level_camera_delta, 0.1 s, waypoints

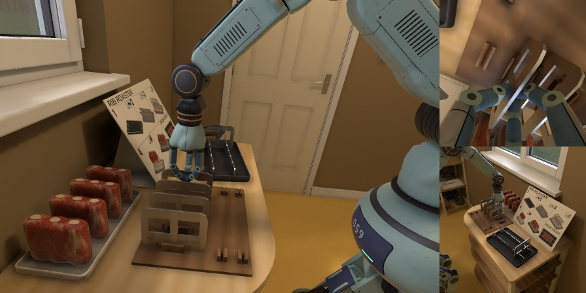R -56 335 549, 0 100 0, -4 0 -100, 0, tips 0 -9 146, 5 5 145, -5 5 145. Base. Camera 435, 4 40 92, 99 -10 0

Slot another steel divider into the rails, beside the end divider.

R500490500500500500535t500529480i471481472m530480471 B500500500
